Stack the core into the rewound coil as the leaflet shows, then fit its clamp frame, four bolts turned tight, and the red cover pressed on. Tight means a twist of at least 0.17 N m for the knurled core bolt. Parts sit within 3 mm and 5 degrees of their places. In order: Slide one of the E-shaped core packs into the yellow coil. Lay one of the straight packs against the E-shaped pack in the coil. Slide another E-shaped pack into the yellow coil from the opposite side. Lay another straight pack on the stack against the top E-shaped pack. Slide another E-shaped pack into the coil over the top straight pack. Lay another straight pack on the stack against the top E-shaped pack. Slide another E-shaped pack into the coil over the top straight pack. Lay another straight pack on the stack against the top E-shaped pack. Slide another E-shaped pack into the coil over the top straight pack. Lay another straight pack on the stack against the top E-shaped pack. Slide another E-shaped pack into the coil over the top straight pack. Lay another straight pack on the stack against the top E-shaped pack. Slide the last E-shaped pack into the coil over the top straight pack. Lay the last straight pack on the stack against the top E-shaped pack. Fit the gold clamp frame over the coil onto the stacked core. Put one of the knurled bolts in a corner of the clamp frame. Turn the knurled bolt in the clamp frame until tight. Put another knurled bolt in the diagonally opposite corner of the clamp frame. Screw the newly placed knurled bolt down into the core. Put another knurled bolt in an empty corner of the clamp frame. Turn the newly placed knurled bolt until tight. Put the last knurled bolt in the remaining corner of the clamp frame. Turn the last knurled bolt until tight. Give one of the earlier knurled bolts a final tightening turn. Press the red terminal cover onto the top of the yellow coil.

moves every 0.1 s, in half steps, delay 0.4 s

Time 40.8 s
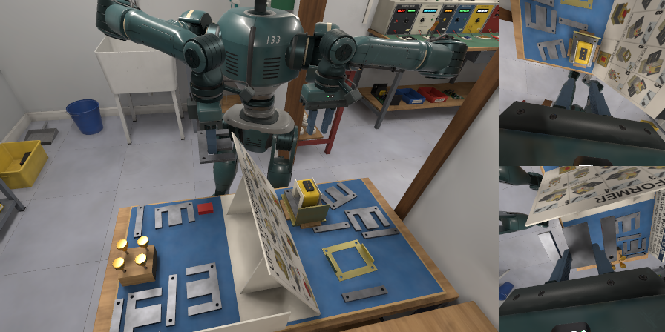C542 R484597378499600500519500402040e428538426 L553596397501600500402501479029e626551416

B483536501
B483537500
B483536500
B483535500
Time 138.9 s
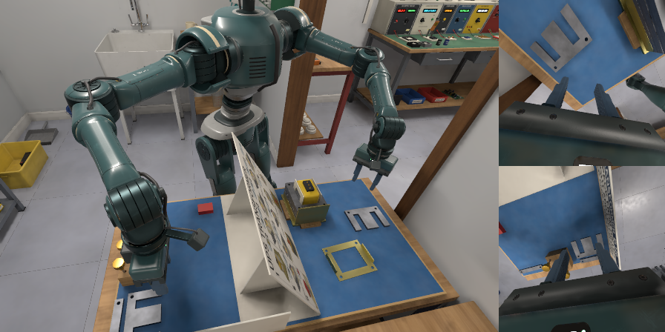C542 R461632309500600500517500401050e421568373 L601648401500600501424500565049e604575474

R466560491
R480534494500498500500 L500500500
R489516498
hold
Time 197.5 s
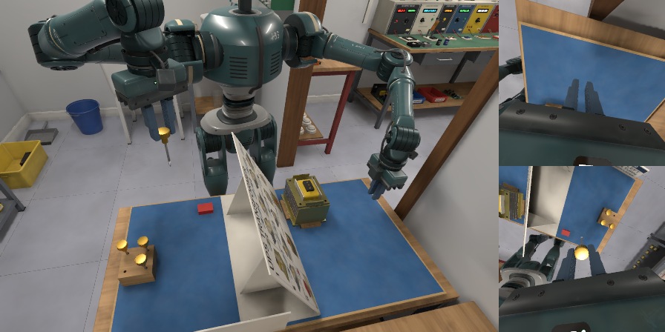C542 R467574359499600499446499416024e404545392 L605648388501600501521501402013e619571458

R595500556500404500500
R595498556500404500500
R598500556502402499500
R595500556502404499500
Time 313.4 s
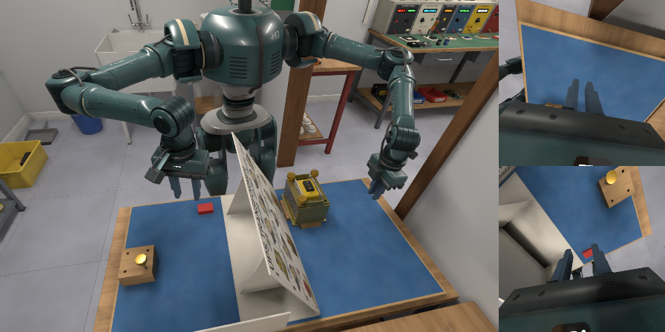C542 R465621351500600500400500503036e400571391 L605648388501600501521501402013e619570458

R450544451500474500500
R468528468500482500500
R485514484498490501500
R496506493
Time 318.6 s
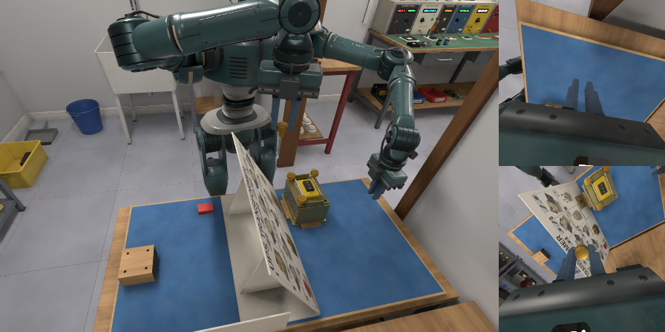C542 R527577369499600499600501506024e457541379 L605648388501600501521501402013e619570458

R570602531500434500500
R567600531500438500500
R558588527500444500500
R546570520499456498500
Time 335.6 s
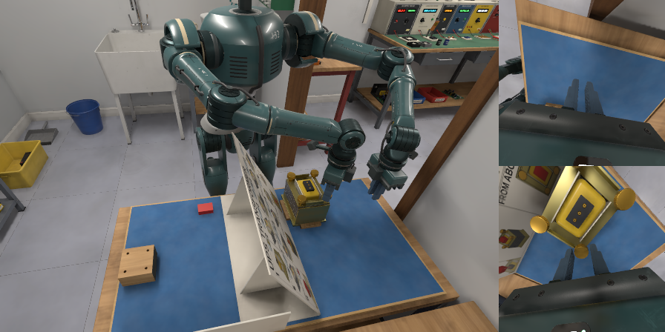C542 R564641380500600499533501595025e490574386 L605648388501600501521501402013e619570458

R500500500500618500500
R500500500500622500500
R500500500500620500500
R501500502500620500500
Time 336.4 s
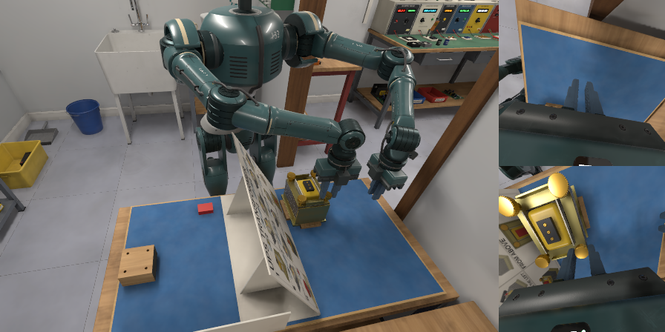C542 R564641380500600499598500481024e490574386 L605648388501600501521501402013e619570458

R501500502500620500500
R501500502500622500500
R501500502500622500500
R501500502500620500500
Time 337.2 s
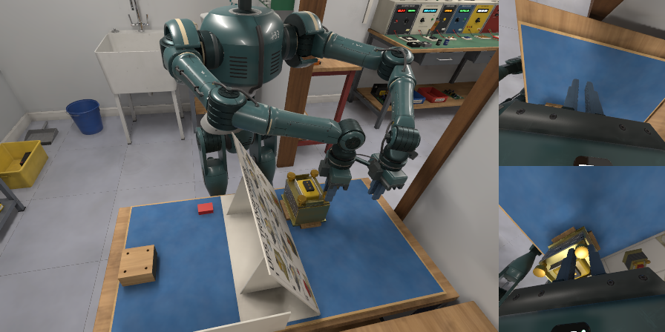C542 R564641380500600499471499404024e490575386 L605648388501600501521501402013e619570458

R500500500500620500500
R500500500500620500500
R500500500500620500500
R500500500500620500500
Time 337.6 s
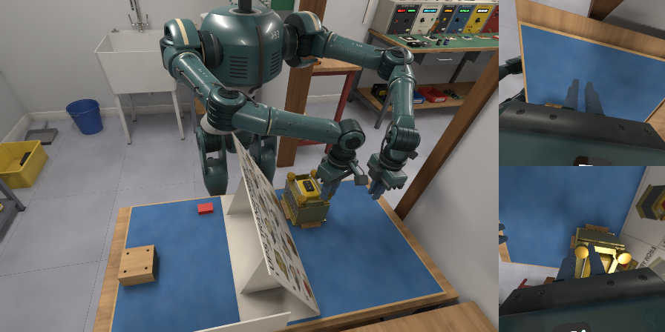C542 R564641380500600499407499462024e490575386 L605648388501600501521501402013e619570458

R500500500500622500500
R500500500500622500500
R500500500500610500500
R500500500500570500500
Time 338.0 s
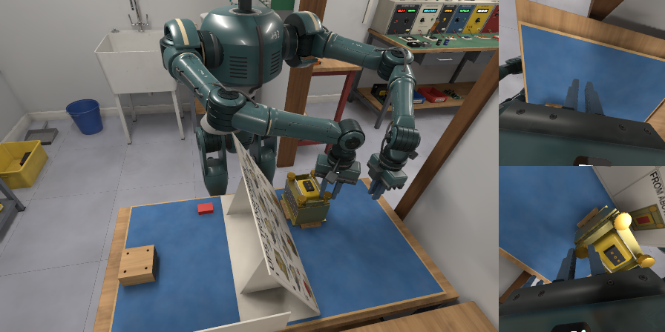C542 R564641381500600499412500548024e490575386 L605648388501600501521501402013e619570458

R500500500500526500500
hold
hold
R500500500500498500510
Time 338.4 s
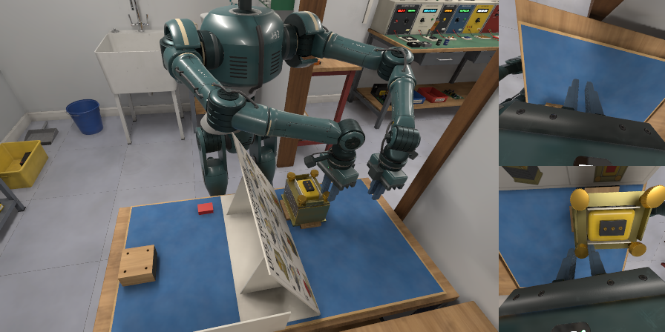C542 R564641380500600499475501597024e490576386 L605648388501600501521501402013e619570458

R500500500500488500508
R500500500500448500500
R500500500500404500500
R500500500500384500500
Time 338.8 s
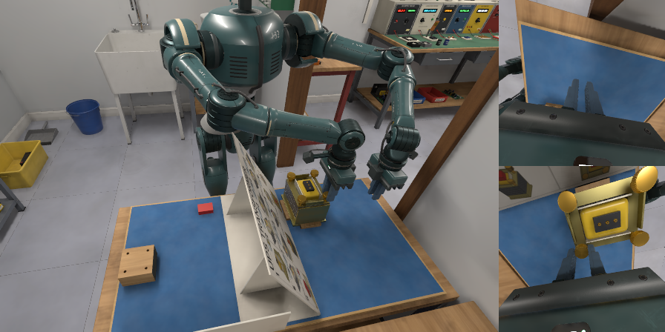C542 R564641380500600499480501598024e490576386 L605648388501600501521501402013e619570458

R500500500500382500500
R500498500500382500500
R500498500500380500500
R500500500500380500500
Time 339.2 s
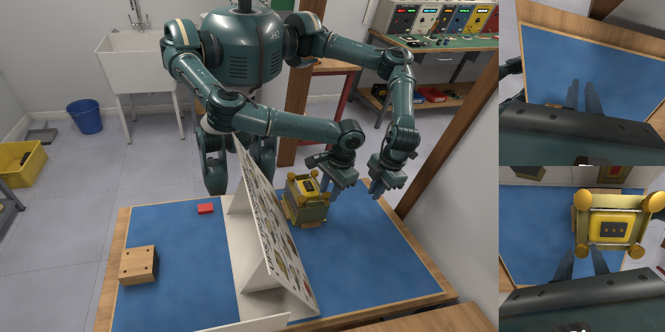C542 R564641381500600499437501577032e490576386 L605648388501600501521501402013e619570458

R500500500500380500500
R500500500500380500500
R500500500499380498500
R501500502499380498500
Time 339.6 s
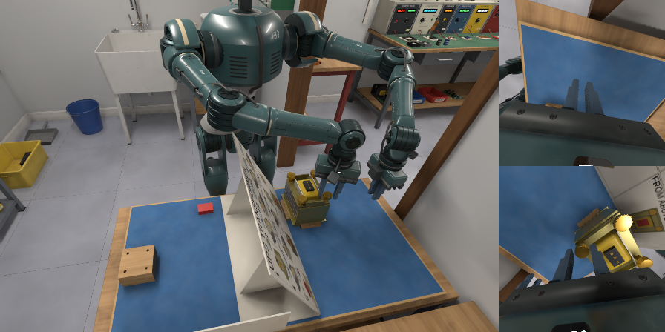C542 R564641381500600499400500500032e490575386 L605648388501600501521501402013e619570458

R500500500500382500500
R500500500500380500500
R500500500500380500500
R500500500500378500500
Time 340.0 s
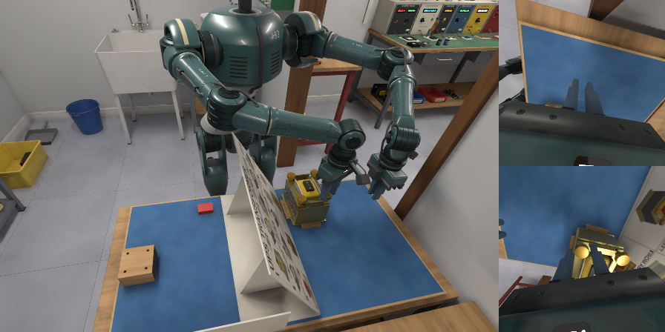C542 R564641381500600499437499422032e490575386 L605648388501600501521501402013e619570458

R500500500500380500500
R500500500500380500500
R500500500500382500500
R500500500500380500500
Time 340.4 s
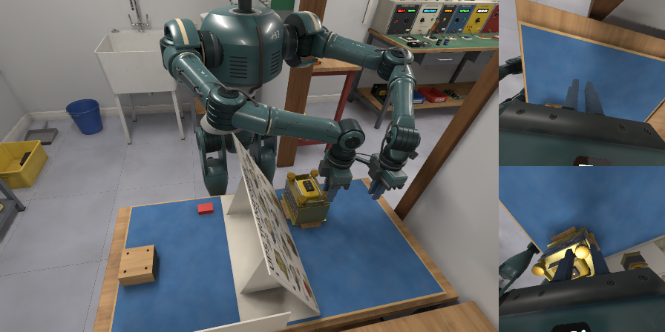C542 R564641381500600499520499402032e490575386 L605648388501600501521501402013e619570458

R500500500500382500500
R500500500500380500500
R500500500500380500500
R500500500498380501500
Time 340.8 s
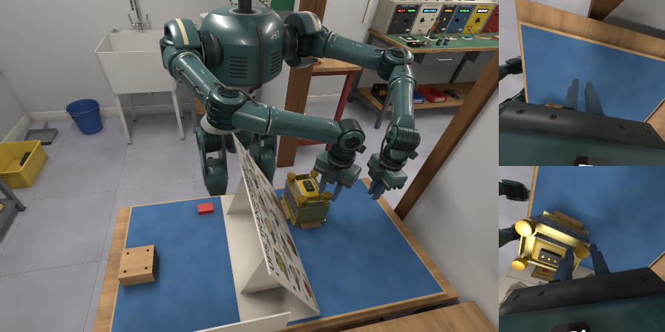C542 R564641381500600499594499465032e490574386 L605648388501600501521501402013e619570458

R500500500498382501500
R500500500500380500500
R500500500500390500481
R500502500500430500500
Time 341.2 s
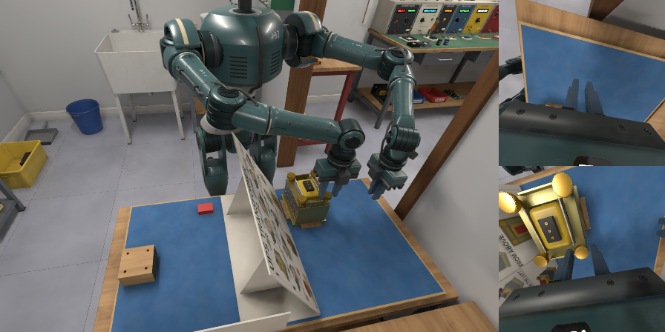C542 R564641381500600499591500541032e490574386 L605648388501600501521501402013e619570458

R500502500500484500500
R501500502500548500500
R501500502500596500500
R500500500500616500500
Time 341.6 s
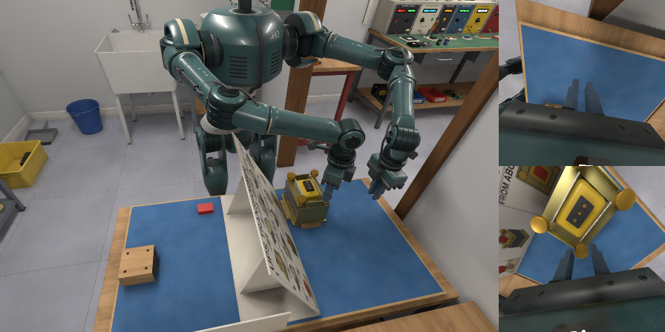C542 R564641381500600499533501594026e490574386 L605648388501600501521501402013e619570458

R500500500500618500500
R500500500500620500500
R501500502502620499500
R501500502502620499500
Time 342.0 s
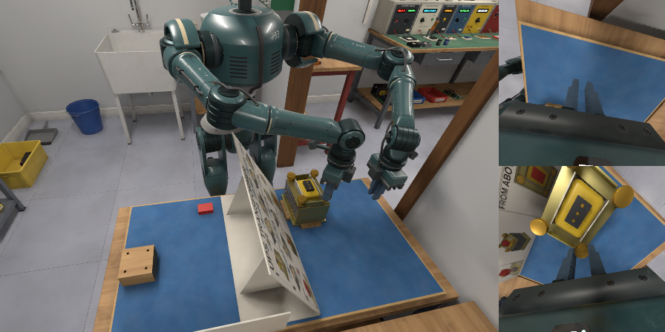C542 R564641380500600499569501572024e490574386 L605648388501600501521501402013e619570458

R501500502500620500500
R501500502500620500500
R500500500500622500500
R500500500500622500500
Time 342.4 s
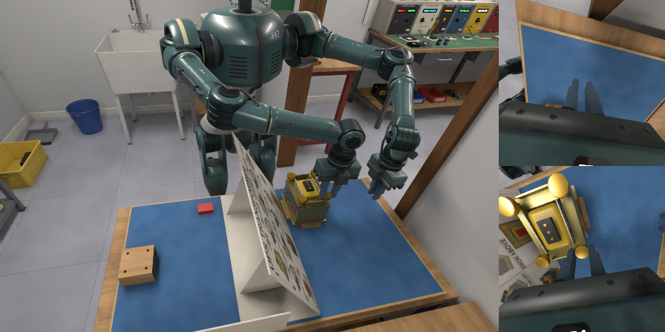C542 R564641380500600499600500492024e490574386 L605648388501600501521501402013e619570458

R500500500500620500500
R500500500500620500500
R501500502500618500500
R501500502500620500500
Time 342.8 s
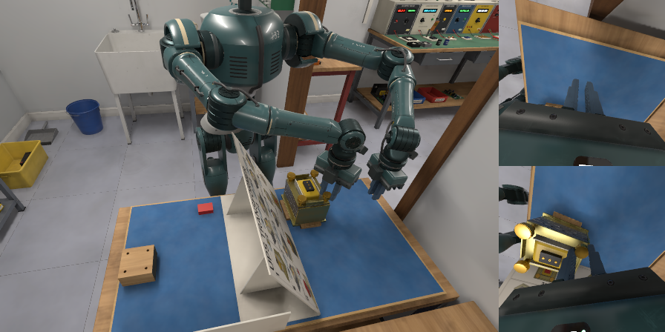C542 R564641380499600499547499412024e490575386 L605648388501600501521501402013e619570458

R500500500500622500500
R500500500500620500500
R500500500500618500500
R501500502500620500500
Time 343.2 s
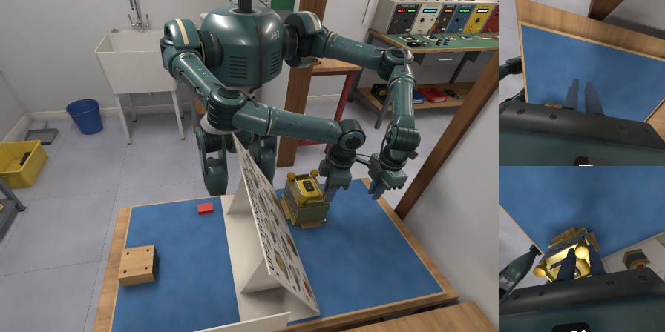C542 R564641380500600499471499404024e490575386 L605648388501600501521501402013e619570458

R501500502500620500500
R501500502500620500500
R500500500500620500500e502494499
R500500500500620500500
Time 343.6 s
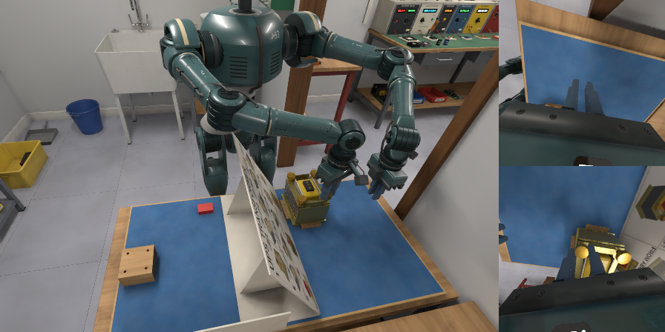C542 R564641380500600499408500462024e490575386 L605648388501600501521501402013e619570458

R500500500500620500500
R501500502500620500500
R501500502500612500500
R501500502500572500500
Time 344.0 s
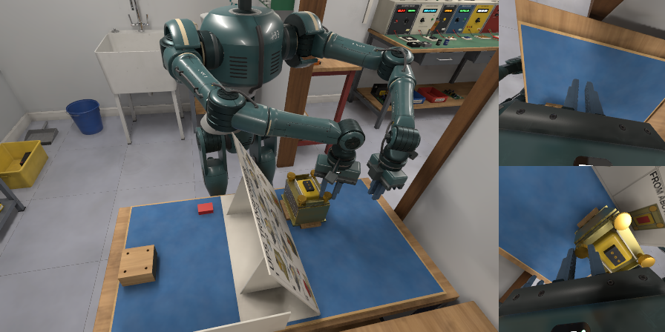C542 R564641380500600499412500548024e490575386 L605648388501600501521501402013e619571458

R500500500500526500500
hold
hold
hold
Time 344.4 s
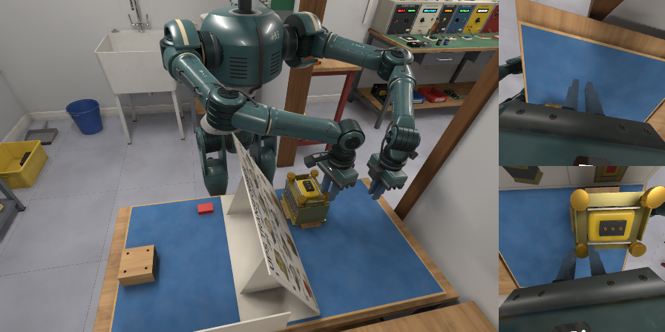C542 R564641380500600499476501597024e490575386 L605648388501600501521501402013e619570458

hold
hold
R501502502
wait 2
R500502500500498500510
R500502500500488500507
R500500500500448500500
R499500498500406500500
R499500498500384500500
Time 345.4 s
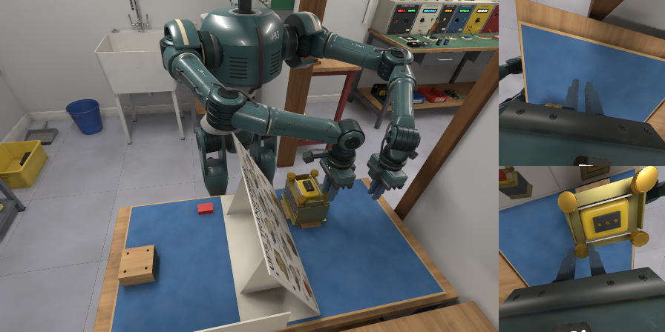C542 R564641380500600499480501598025e490575386 L605648388501600501521501402013e619571458

R500500500500380500500
R500500500500380500500
R500500500500380500500
R500500500500380500500
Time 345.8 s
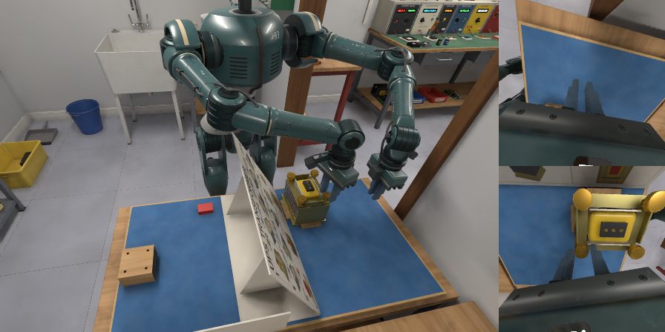C542 R564642381500600499437501578031e490575386 L605648388501600501521501402013e619571458

R502500499499382498500
R502500499499380498500
R500500500500378500500
R500500500498382501500
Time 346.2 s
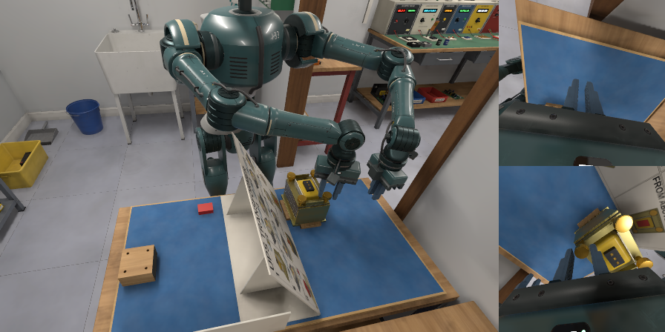C542 R564642381500600500400500500031e490575386 L605648388501600501521501402013e619570458

R500500500500382500500
R500500500500380500500
R500500500500380500500
R500500500500380500500
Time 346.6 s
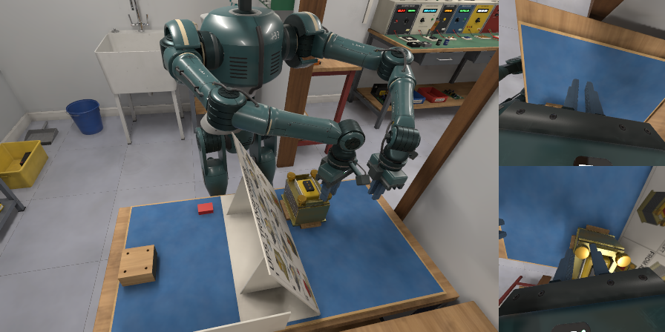C542 R564642380500600499437499422031e490575386 L605648388501600501521501402013e619570458

R500500500500382500500
R500500500500380500500
R500500500500380500500
R500500500500380500500
